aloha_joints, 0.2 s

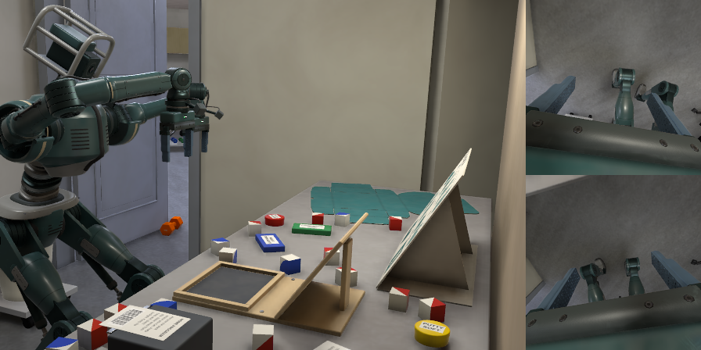R joints 113 22 -94 80 -70 98 -121, 492 -86 974, 0 0 -100, 0 -100 0, 110. L joints 122 70 -103 125 109 -98 55, 342 281 923, 0 0 -100, 0 -100 0, 110. Torso joints 245. Base. Camera 1280 -1376 1218, -37 91 -19, 92 38 3
[2.136, 1.219, -1.799, 2.182, 1.902, -1.710, 0.964, 1.00, 1.968, 0.390, -1.640, 1.401, -1.222, 1.713, -2.118, 1.00, 0.245, 0.000, 0.000, 0.000]

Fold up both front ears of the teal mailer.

[2.134, 1.220, -1.800, 2.180, 1.901, -1.709, 0.961, 1.00, 1.967, 0.387, -1.640, 1.397, -1.222, 1.714, -2.119, 1.00, 0.245, 0.055, 0.028, 0.034]
